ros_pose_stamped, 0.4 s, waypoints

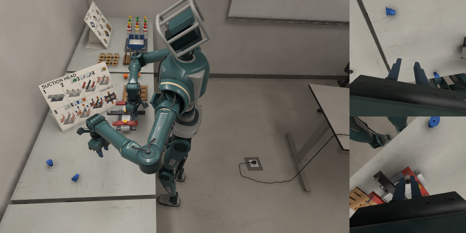R 277 97 985, 0 0 -100, 11 99 0, 15. L 321 412 1040, 0 0 -100, -16 -99 0, 34. Base. Camera -84 974 1970, 9 -69 -72, -97 -21 7
right_pose: {position: {x: 0.2766, y: 0.0971, z: 0.9848}, orientation: {x: 0.055, y: 0.998, z: 0.001, w: 0.002}}
right_gripper: {position: 0.0151}
left_pose: {position: {x: 0.3212, y: 0.4123, z: 1.0403}, orientation: {x: 0.997, y: -0.082, z: -0.001, w: 0.001}}
left_gripper: {position: 0.0341}
base: {forward: 0.0000, left: 0.0000, turn_left: 0.000}

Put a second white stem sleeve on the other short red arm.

right_pose: {position: {x: 0.2772, y: 0.0970, z: 0.9747}, orientation: {x: 0.055, y: 0.998, z: 0.001, w: 0.002}}
right_gripper: {position: 0.0110}
base: {forward: 0.0000, left: 0.0001, turn_left: 0.000}
